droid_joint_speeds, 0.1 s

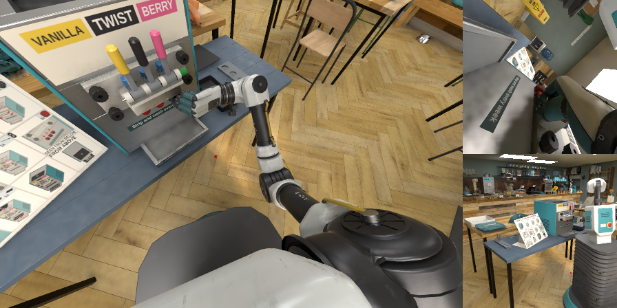R joints 36 10 107 102 -86 -142, 547 -10 897, 59 80 6, -81 59 -1, 0, tips 15 41 124, 17 53 125, 6 44 68, -10 41 61, -22 40 55. Torso joints 178. Base. Head -20 52. Camera 160 -28 1245, 40 -21 -89, -33 -94 7

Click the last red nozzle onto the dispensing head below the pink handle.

[0.01, 0.00, 0.01, 0.00, 0.00, 0.03, 1.00, 0.000, 0.000, 0.000, 0.000, 0.000, 0.000, 0.000, 0.000, 0.000, 0.000, 0.000, 0.000, 0.000, 0.000, 0.000, 0.000, 0.000, 0.000, 0.00, 0.00, 0.00]
